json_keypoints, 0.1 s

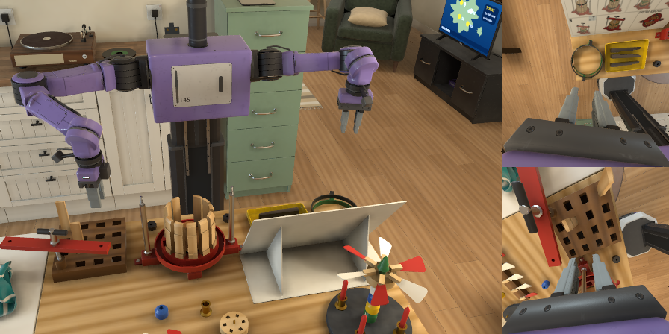R 467 -352 210, 0 1 -100, -98 20 0, 29. L 418 409 333, 0 -1 -100, -28 -96 1, 28. Base. Camera 1557 -208 1019, -80 22 -56, 24 97 3
{"right": {"points": [467.0, -353.0, 329.8, 491.0, -356.7, 209.8, 443.4, -346.8, 209.8]}, "left": {"points": [418.2, 409.6, 452.9, 411.6, 385.5, 333.1, 425.1, 431.7, 332.7]}, "base": [0.0, 0.0, 0.000]}

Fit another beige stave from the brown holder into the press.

{"right": {"points": [477.7, -409.1, 316.5, 502.7, -410.0, 196.5, 452.4, -407.5, 196.5]}, "left": {"points": [418.6, 409.7, 452.9, 411.9, 385.7, 333.1, 425.4, 431.9, 332.7]}}
